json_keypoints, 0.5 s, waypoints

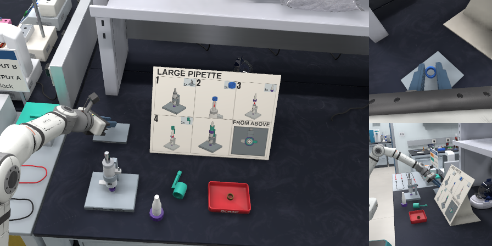R 769 -51 62, 67 -38 -64, -50 -87 0, 20. Camera -37 -391 977, 68 7 -73, 16 -98 6
{"arm": {"points": [688.8, -5.8, 139.2, 778.5, -34.1, 62.0, 758.9, -68.4, 61.9]}}

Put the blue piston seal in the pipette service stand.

{"arm": {"points": [645.8, -10.9, 225.0, 729.4, -50.3, 147.8, 718.9, -67.3, 147.7]}}
